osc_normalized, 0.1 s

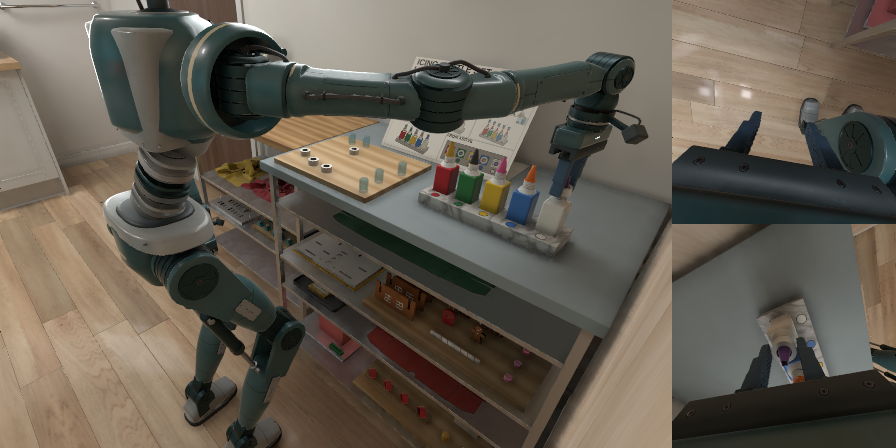R 474 -642 986, -1 1 -100, -98 19 1, 35. L 144 290 462, -1 0 -100, -1 -100 1, 61. Base. Camera -311 -790 1309, 61 59 -53, 70 -71 1

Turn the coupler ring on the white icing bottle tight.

[0.000, 0.000, 0.000, 0.000, 0.001, 0.329, 0.36, 0.000, 0.000, 0.000, 0.000, 0.000, 0.000, -0.12, 0.000, 0.000, 0.000]
